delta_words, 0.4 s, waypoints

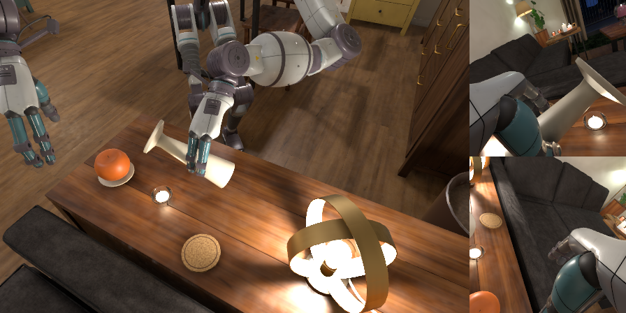R -414 421 447, 0 100 0, 29 0 -96, 119, tips 21 -14 152, 30 130 154, 6 130 155. L -92 520 463, -20 96 -20, 9 22 97, 47, tips 21 -23 153, 30 -89 155, 6 -93 154. Camera 1248, 0 74 67, 100 0 0

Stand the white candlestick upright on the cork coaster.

R right 0 L right 5 up 25 near 64 tipnear 4 ccw 14 tipleft 22 close 15t502468492i499520495m500512497
